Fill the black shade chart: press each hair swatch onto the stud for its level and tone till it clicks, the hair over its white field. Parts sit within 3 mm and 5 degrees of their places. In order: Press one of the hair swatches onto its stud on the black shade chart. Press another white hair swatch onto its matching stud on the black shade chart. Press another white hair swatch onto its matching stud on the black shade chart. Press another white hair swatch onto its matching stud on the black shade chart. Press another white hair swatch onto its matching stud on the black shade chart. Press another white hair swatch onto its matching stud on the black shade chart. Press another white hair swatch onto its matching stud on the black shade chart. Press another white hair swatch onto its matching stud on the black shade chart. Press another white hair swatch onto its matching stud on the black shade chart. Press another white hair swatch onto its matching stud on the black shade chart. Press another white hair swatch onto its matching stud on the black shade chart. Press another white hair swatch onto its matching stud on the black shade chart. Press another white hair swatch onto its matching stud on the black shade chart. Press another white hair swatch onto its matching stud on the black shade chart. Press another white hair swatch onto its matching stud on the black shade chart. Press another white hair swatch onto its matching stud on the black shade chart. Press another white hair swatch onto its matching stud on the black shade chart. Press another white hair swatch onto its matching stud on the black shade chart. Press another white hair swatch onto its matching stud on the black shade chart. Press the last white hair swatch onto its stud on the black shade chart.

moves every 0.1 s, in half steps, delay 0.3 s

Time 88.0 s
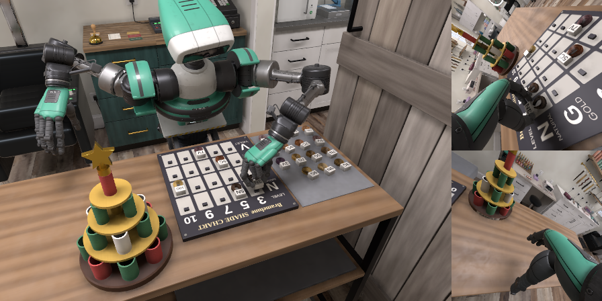C537 R390622427500600500497500400096t515488623i521606624m504606625r487607622l472604602e350596522 L522650415506598484594500534024t515473624i523434625m507435625r490459557l478459552e578612503

Lt500490498i500505499r500499500
L498502496t501487497i500507499m499507498
L497504494t501486496i499507498
L498506492i499507498m499508497
L498508492
L499512495
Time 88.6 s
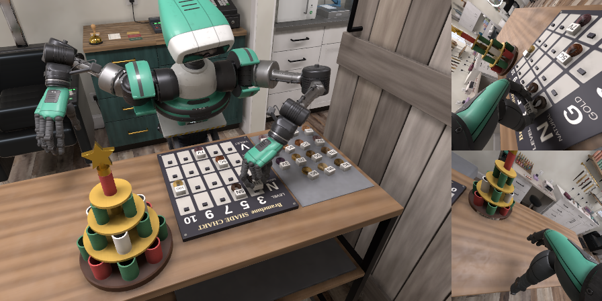C537 R390622427500600500497500400096t515488623i521606624m504606625r487607622l472604602e350596522 L522650415506598484594500533023t515473624i524434625m507434625r490457556l478458551e578612503

L500514500
L501510503
L502508501
hold
hold
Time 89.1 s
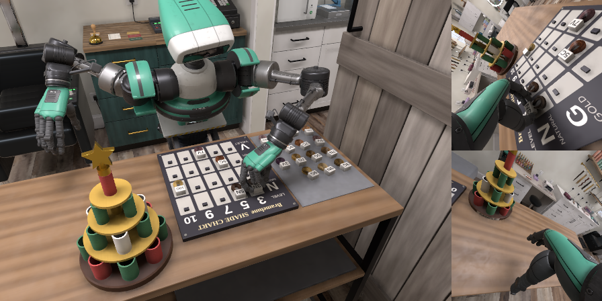C537 R390621427500600500497500400096t515488623i521606624m504606625r487607622l472604602e350596522 L521652413506598483594500533023t515473624i524435625m506435625r490457556l478458551e577613501

L500502500t501489498i499505499m500505499
L500500500t500496500i500502500m500502500
Lt500501500i500499500m500499500
L502500501t500501500i500499500
L502498501t500502500i500498500m500498500
L500494500t500502500i500497500m500497500
L498482499502500497500t500504500i500495500m500493500r500501501l500501501
L501470498502500492500i500495500m500494500r500502504
L517472498504500486500t500502500m500496500r500501504l500501504
